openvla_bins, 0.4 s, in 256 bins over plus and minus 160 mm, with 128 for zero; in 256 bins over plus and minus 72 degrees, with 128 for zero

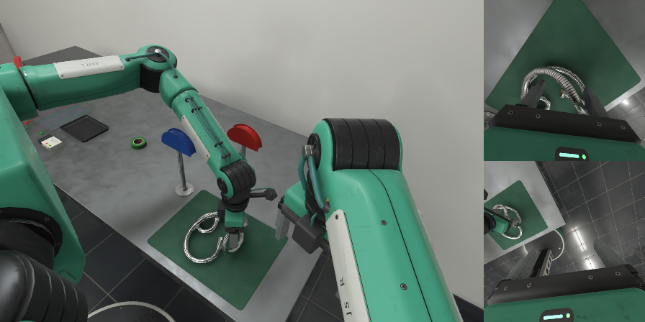R 104 148 430, -4 75 66, 64 53 -56, 110. L -22 197 801, -4 75 66, -2 66 -75, 75. Camera 1590, 4 -75 -66

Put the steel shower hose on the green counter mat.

128 128 128 128 128 128 255 121 82 88 129 120 121 173
